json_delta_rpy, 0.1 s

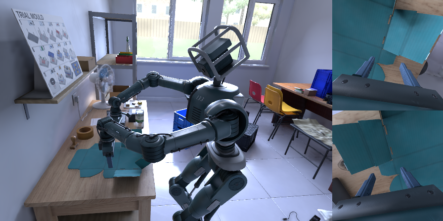R 547 -187 85, -6 7 -100, 6 100 7, 70. L 543 85 90, -5 -6 -100, -9 99 -6, 70. Base. Camera 370 893 703, -10 -92 -38, -99 9 6

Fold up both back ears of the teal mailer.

{"right": {"position": {"x": 2.8, "y": -1.6, "z": -13.9}, "rotation": {"roll": -0.1, "pitch": -0.7, "yaw": -0.4}, "grip": 0.65}, "left": {"position": {"x": 2.6, "y": 1.8, "z": -14.1}, "rotation": {"roll": -0.1, "pitch": -0.7, "yaw": 0.1}, "grip": 0.66}}
